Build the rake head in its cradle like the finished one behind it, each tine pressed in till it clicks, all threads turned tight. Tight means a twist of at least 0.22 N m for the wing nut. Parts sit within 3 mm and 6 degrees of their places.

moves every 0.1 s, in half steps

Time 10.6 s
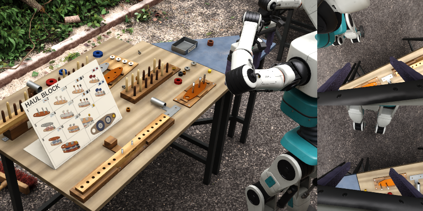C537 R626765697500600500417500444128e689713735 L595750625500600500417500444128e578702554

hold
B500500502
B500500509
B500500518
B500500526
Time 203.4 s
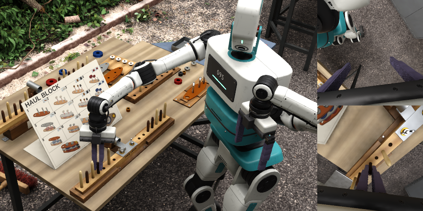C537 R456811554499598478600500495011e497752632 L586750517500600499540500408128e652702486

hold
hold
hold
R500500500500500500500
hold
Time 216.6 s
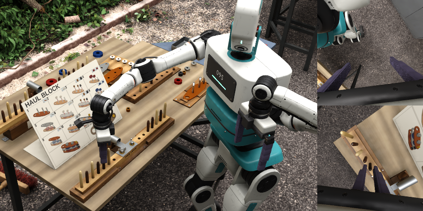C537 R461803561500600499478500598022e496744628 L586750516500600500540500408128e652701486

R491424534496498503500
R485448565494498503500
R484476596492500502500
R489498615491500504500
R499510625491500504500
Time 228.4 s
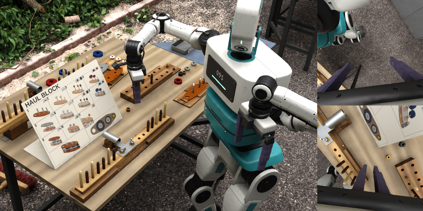C537 R491797651507600500474502597022e515737716 L586750516500600500540500408128e652702486

R535492627504500493500
R535494627505498491500
R533494626503498490500
R532496628502500492500
R530498628504500493500
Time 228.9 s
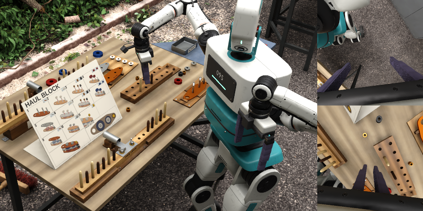C537 R501796686514599502474502597022e545719733 L586750516500600500540500408128e652702486

R527500625505498491500
R520504616504498493500
R516506600505498496500e545482502
R512506577505498496500
R506504551
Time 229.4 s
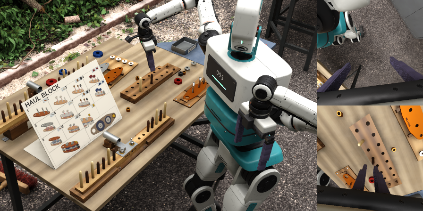C537 R507797713520598505473500596022e561711734 L586750516500600500540500408128e652702486

R503502524
hold
hold
hold
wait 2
R499500497
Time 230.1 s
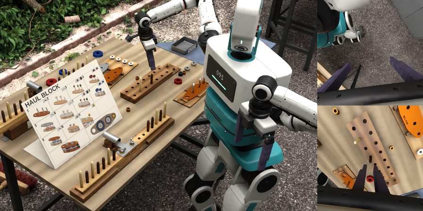C537 R507797715520598506472500596022e562710734 L586750516500600500540500408128e652702486

hold
hold
hold
R500522500
R500546500
R500558500
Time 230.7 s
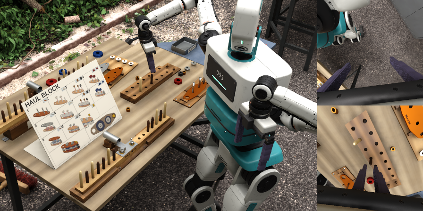C537 R507802714520598506472500596022e560711734 L586750516500600500540500408128e652702486

R500558500
R500550500500500500500
R500540500
R500522500
hold
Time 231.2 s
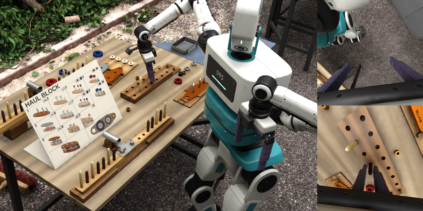C537 R507814714520598506472500596022e555713734 L586750516500600500540500408128e652702486

hold
hold
hold
R499500502500500500478
hold
hold
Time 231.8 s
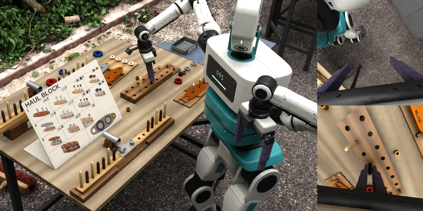C537 R507814715520598506472500596011e555713734 L586750516500600500540500408128e652702486

hold
hold
hold
R501486498
R500462500
R499450486500502500500
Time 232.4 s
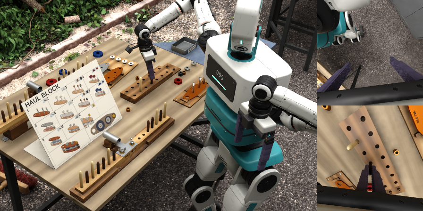C537 R507810715520598506472500596010e557712734 L586750516500600500540500408128e652702486

R501454462497504501500e506506501
R496460432496506500500
R490462403493510501500
R487464383493512501500
R484468375493512501500
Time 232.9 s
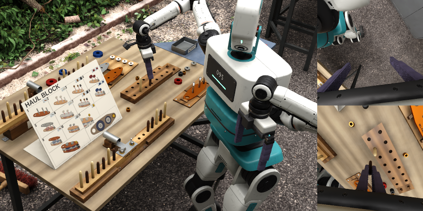C537 R504798693519598500479503598010e552715734 L586751516500600500540500408128e652701486

R482476371493512501500
R482484371494512499500
R482492371496512498500
R479498372498512499500
R481504373500510500500
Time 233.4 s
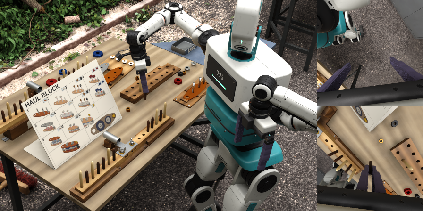C537 R499794658519598495490507599010e525731725 L586750516500600499540500408128e652701486

R482510371500508500500
R484516372503506499500e405550399
R487522374505506498500
R491524379504504500500
R497528389504502500500
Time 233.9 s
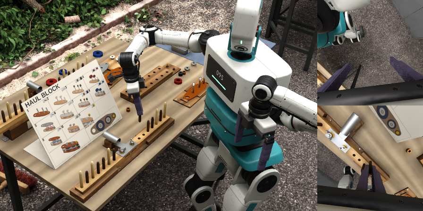C537 R494799623520598498496503600010e500745696 L586750516500600499540500408128e652701486

R502528410504502500500
R503524433
R502516460500500500500
R502508485
hold
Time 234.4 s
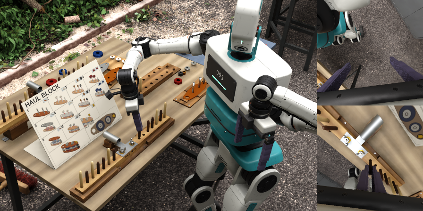C537 R495804607521598501497500600010e494749679 L586751516500600500540500408128e652702486

R500500500
hold
R500502500
R501506498
R501512498
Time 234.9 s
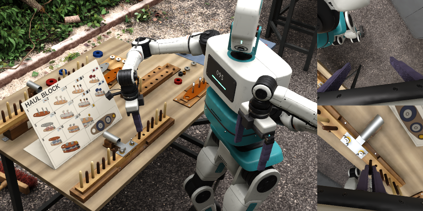C537 R495805607521598501497500600010e494750680 L586750516500600500540500408128e652702486

R500520500
R500526500
R500528500
R500530500
R500530500
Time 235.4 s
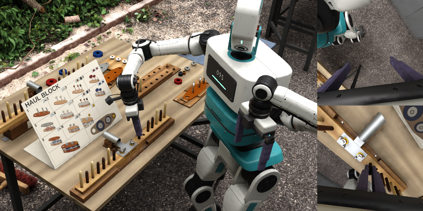C537 R495811607521598501497500600010e495752680 L586750516500600500540500408128e652702486

R501530498
R501532498
R503526499
R503516499
R503510499
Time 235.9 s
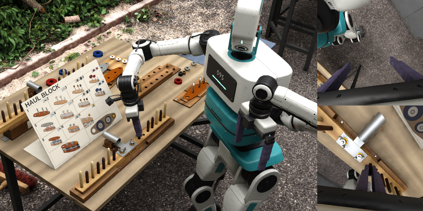C537 R495812607521598501497500600010e495752679 L586751516500600500540500408128e652702486

hold
hold
R500500500500500500500
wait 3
R500500500500500500512
hold
hold
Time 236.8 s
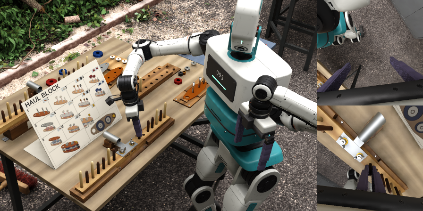C537 R495812607521598501497500600010e495752680 L586750516500600500540500408128e652702486

hold
hold
hold
R500498500
R501478498
R501450498
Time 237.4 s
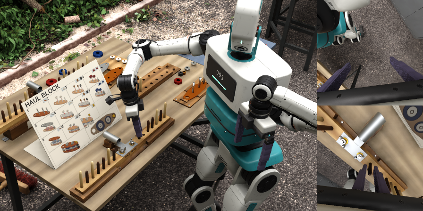C537 R495810607521598501497500600022e495752680 L586750516500600500540500408128e652702486

R500444504
R499454513
R499468543498504499500
R498482579
R498488606497506496500
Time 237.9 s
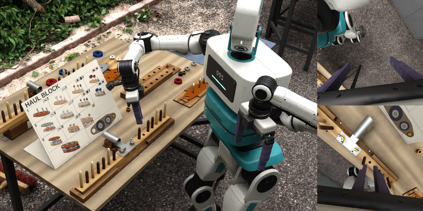C537 R494799616520598499499501600022e497746689 L586751516500600500540500408128e652702486

R499488623498508495500
R498488629498508495500
R499488630499510493500
R500490632500512491500
R500492632500512488500
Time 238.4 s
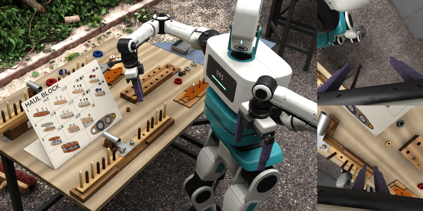C537 R495796652526596495508503600022e517736719 L586750516500600500540500408128e652702486

R498494632500512488500
R497496631501512487500
R496502623503510486500
R495506613502508488500
R495508591503506490500
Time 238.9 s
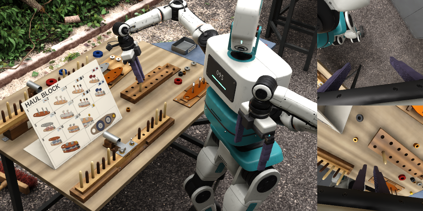C537 R494795687537593491519502598022e534725730 L586750516500600500540500408128e652702486

R496508566504504493500
R496506537502502496500
hold
hold
hold
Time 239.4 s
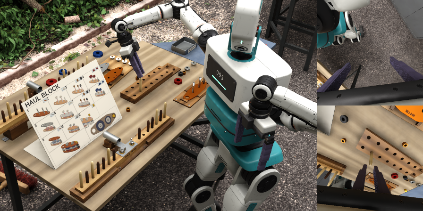C537 R494796696540591491522500598022e536724730 L586750516500600500540500408128e652702486

R500526500
R500550500
R500552500
R500542500
R500524500
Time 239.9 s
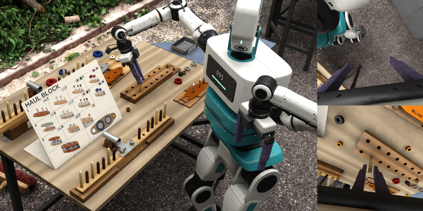C537 R494807696540591491521500598022e534726729 L586750516500600500540500408128e652702486

hold
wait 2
R500500500
R500500500500500500478
hold
hold
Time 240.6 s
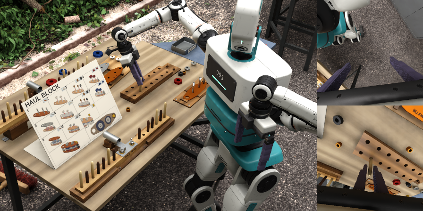C537 R494808696540591491521500598011e534726729 L586750516500600500540500408128e652702486

hold
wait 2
R500496500
R500476500
R500454496
R504452480495498502500
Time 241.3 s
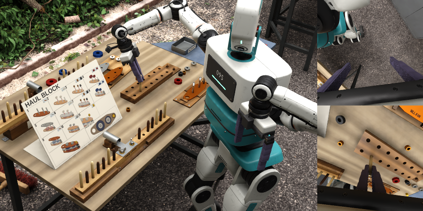C537 R494803696540591491521500598011e535725730 L586750516500600500540500408128e652702486

R510460457486494501500
R515464428477490504500
R514462400473486508500
R506462385472480510500
R498466380474476511500
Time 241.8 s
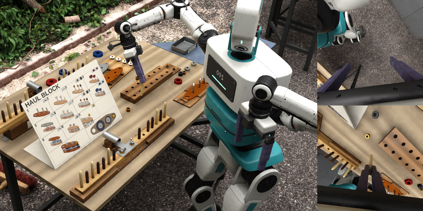C537 R496792674536591478509521597011e535724730 L586750516500600500540500408128e652702486

R488480381481474510500
R483494381491474509500e417548452
R489508384503474506500
R497516386513472505500
R509522388520474502500
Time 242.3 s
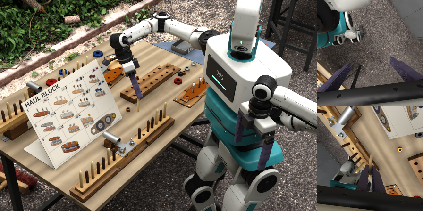C537 R493791641535592484482524595011e512738713 L586750516500600499540499408128e652702486

R518524393525476500500
R524524403526480498500e425508374
R526522416523484496500e442478386
R521518436517490498500e462476411
R515516456512494500500e478484436
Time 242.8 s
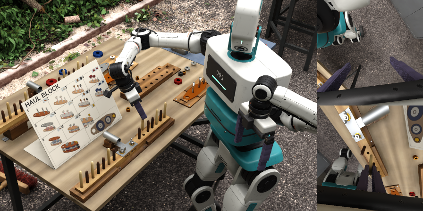C537 R499797617538592512465502594011e492739681 L586751516500600499540499408128e652701486

R508510477504496500500e490492465
Re498498492
R499500502500500500500
R499498502
hold
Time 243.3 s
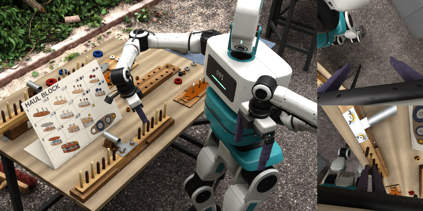C537 R500798614538591515463500593011e491738677 L586750516500600500540500408128e652702486

hold
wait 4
R502504501
R503510499
R501516498
R501522498
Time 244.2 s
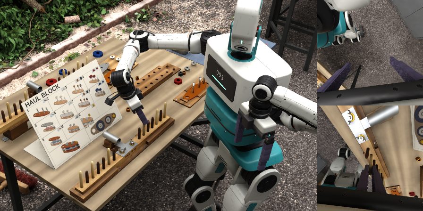C537 R500801614538591515463500593011e491739677 L586750516500600500540500408128e652702486

R500528500
R500530500
R500530500
R500528500
R502530501
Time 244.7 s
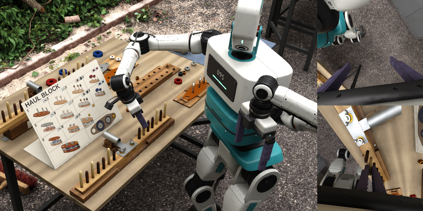C537 R500805613538591515463500593011e491741676 L587750516500600500540500408128e652702486

R502530501
R502520501
R502512501
R502510501
hold
hold
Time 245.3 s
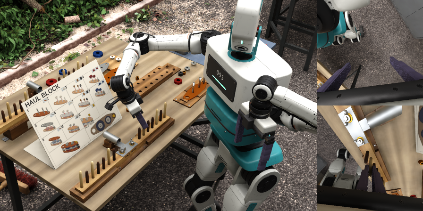C537 R500806613538591515463500593011e491742676 L586751516500600500540500408128e652702486

R500500500
hold
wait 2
R500500500500500500511
hold
hold
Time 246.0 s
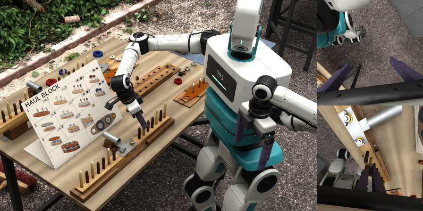C537 R500806613538591515463500593017e492742676 L586750516500600500540500408128e652702486

hold
R500492500
R500470500
R501446498497502501500
R503432499493506501500
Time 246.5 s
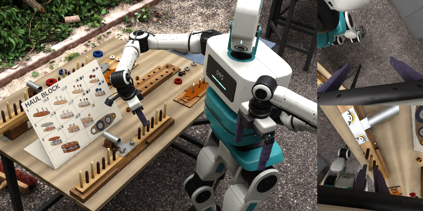C537 R500799613538592514464501593022e491739677 L586750516500600500540500408128e652702486

R504426497491516500500
R505426498492530498500
R504432497497536496500
R499446497508530498500
R495464497513518498500e494470485 Le500500500
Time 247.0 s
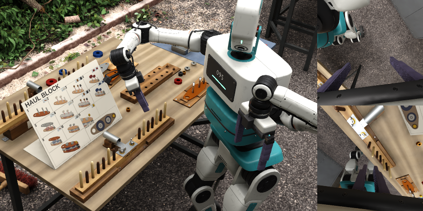C537 R501780613540592502488504599022e492732683 L586750517500600500540500408128e652702486

R496484498
R500496500503502499500
hold
hold
hold
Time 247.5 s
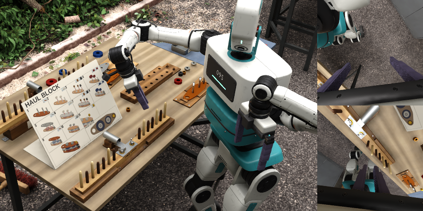C537 R500778613541591504492500600022e492729682 L586750516500600500540500408128e652702486

hold
hold
hold
hold
hold
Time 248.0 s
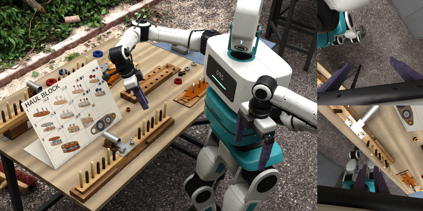C537 R500778613541591504491500600022e492729682 L586750516500600500540500408128e652702486

hold
hold
hold
hold
hold
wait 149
done
